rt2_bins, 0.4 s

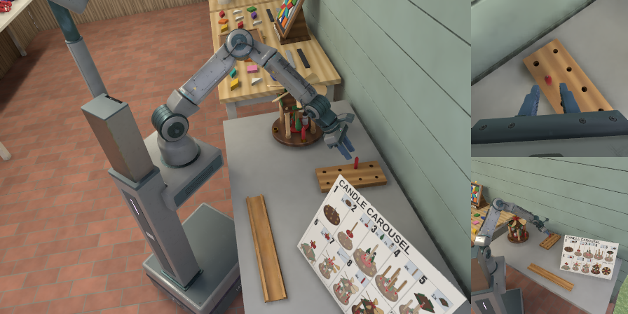R 409 -557 97, 11 -55 -83, -98 -20 0, 34. Base. Camera -538 -926 1027, 51 53 -67, 62 -78 -14

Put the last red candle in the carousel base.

0 132 107 98 128 128 127 176 128 128 128
